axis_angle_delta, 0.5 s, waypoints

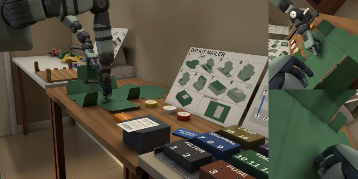R 442 -133 801, 1 0 -100, 57 82 1, 29, tips 13 10 91, 13 68 91, 6 37 62, -9 34 55. L 464 91 924, 0 -5 -100, -5 100 -5, 22, tips 13 -14 90, 14 -61 91, 5 -37 62, -9 -34 55. Base. Camera -124 -1331 1198, 51 83 -25, 85 -52 0

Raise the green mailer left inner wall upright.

right position: -0.1 -0.2 -0.4; rotation: 0.66 0.51 0.55 0.2; gripper: 3.0; thumb: 0.0 -0.2 0.0; index: -0.1 0.1 0.0; middle: 0.0 0.0 -0.1; ring: 0.0 0.0 0.0
left position: 0.0 2.0 4.0; rotation: -0.77 -0.14 0.62 0.1; gripper: 1.9; thumb: 0.0 -0.3 0.0; index: 0.0 0.0 0.0; middle: 0.0 0.0 0.0; ring: 0.0 0.0 0.0
base: 0.0 0.0 0.0
